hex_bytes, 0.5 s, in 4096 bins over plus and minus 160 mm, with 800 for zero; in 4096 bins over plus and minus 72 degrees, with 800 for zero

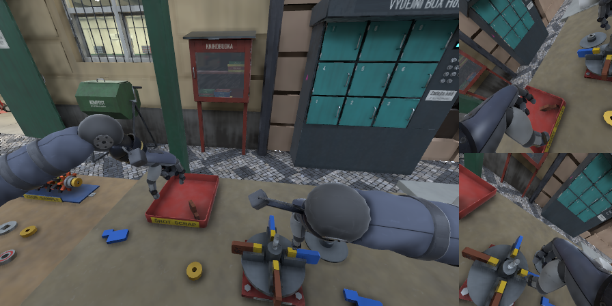R 153 372 271, 0 100 0, 30 0 95, 14, tips 15 26 124, 16 67 125, 7 43 69, -10 41 62, -22 40 56. L -171 329 398, 0 100 1, -66 1 -75, 44, tips 16 -6 125, 15 -87 126, 6 -44 74, -10 -40 66, -21 -39 60. Base. Camera 1343, 0 48 88, 100 0 0

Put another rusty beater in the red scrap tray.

9067CC6D28007FED06DAE8008008008008008008017F98208017FD8227FA80280C7EE8168057F980A7EE8BD800800800800800800800800800800800800800800800800800800
